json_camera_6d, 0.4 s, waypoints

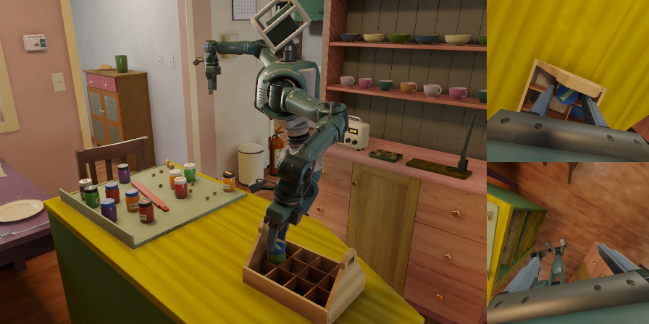R -155 -365 1938, 1 94 34, 10 -34 93, 110. L 84 201 983, -16 88 44, 54 -30 79, 52. Base. Camera 624, -1 -94 -34
{"right": {"position": [-0.155, -0.365, 1.938], "rotation": [-0.995, -0.021, 0.095, 0.096, -0.344, 0.934], "gripper": 0.110}, "left": {"position": [0.084, 0.201, 0.983], "rotation": [-0.827, -0.365, 0.427, 0.539, -0.299, 0.788], "gripper": 0.052}, "base": [0.000, 0.000, 0.000]}

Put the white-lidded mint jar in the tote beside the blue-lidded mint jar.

{"right": {"position": [-0.155, -0.364, 1.939], "rotation": [-0.995, -0.021, 0.094, 0.096, -0.343, 0.934], "gripper": 0.110}, "left": {"position": [0.070, 0.122, 0.973], "rotation": [-0.823, -0.367, 0.434, 0.545, -0.295, 0.785], "gripper": 0.066}, "base": [0.000, 0.000, 0.000]}
